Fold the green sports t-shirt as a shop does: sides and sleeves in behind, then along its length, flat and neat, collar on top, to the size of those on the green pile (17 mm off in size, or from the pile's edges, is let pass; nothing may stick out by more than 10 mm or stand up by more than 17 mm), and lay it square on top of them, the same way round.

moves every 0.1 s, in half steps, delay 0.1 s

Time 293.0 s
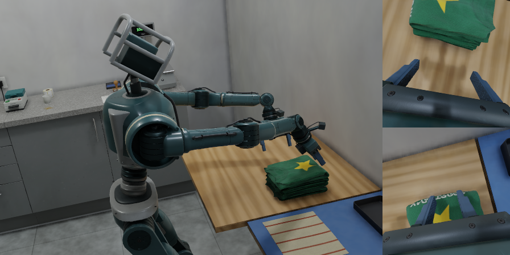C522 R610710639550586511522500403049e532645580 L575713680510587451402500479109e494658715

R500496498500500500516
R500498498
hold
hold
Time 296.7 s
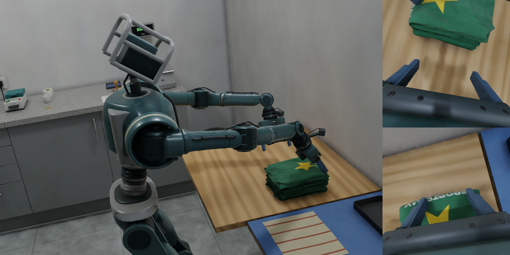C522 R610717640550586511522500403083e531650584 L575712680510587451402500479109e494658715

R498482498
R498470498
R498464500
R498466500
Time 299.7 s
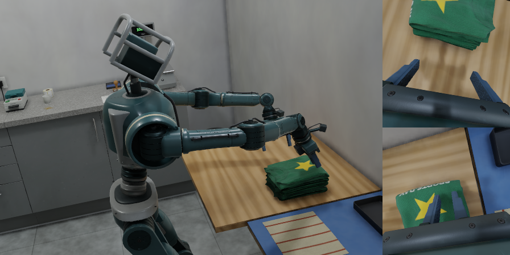C522 R604708630540591509522501402024e535642569 L575713680510587451402500479109e494658715

R498508496
R500510500
R500512500
R500512500
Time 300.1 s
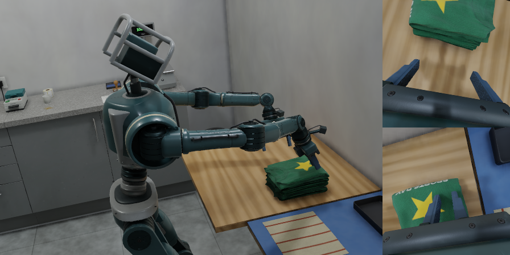C522 R604710629540591509522500402024e535642569 L575713680510587451402500479109e494658715

R500512500
R500510500
R500512500
R502512500
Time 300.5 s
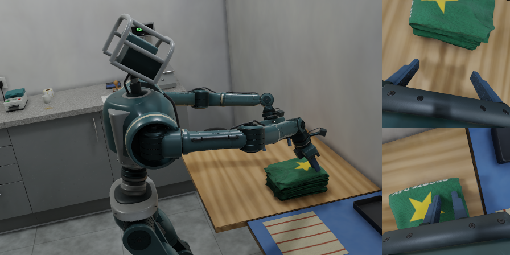C522 R604713629540591509522500402024e535644569 L575713680510587451402500479109e494658715

R502512500
R500510502
R500510502
R502512500
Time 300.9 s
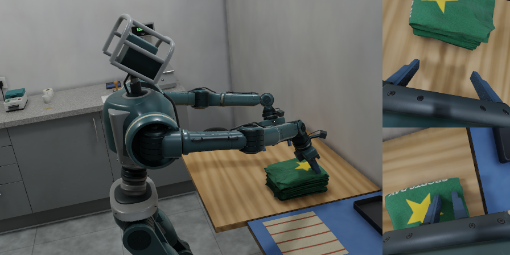C522 R604715629540591509522500402024e535645570 L575713680510587451402500479109e494658715

R502512500
R502510500
R502510500
hold
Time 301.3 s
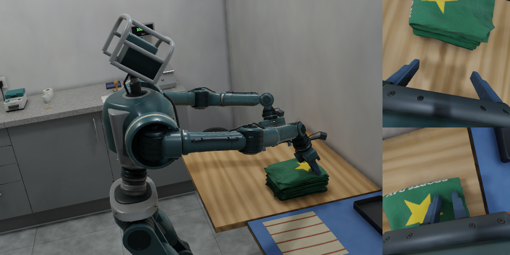C522 R604717629540591509522500402024e534646571 L575712680510587451402500479109e494658715

R502502500
R500502500
hold
hold
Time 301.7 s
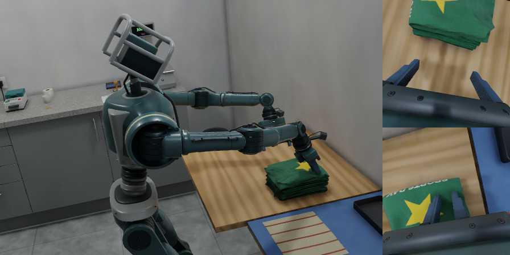C522 R604717630540591509522500402024e534646571 L575713680510587451402500479109e494658715

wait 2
R500506500
hold
R500500500
R500494500
R500484500
R498474500502498500503
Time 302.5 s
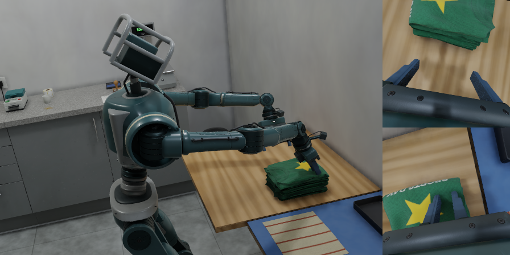C522 R604716630540591509522500402024e535646571 L575713680510587451402500479109e494658715

R498470498502498500503
R498470498500500500505
R496472500
R494474502500500500507
